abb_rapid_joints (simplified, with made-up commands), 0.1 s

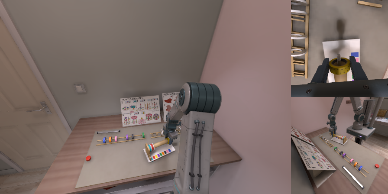R joints 23 24 6 124 -5 32 -116, 448 -123 85, 0 0 -100, -98 -22 0, 43. Torso joints 542. Base. Camera 13 134 739, 85 -16 -50, -18 -98 0
MoveAbsJ [23.1,24.0,6.5,123.9,-5.0,32.3,-115.7], v10, fine, tool0;
g_MoveTo 42.7;
Set_torso [542.3];
Set_base [0.0,0.0,0.0];

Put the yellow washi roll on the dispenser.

MoveAbsJ [18.8,22.3,7.0,127.1,-5.1,30.9,-110.6], v200, fine, tool0;
g_MoveTo 40.0;
Set_base [0.1,0.0,0.0];
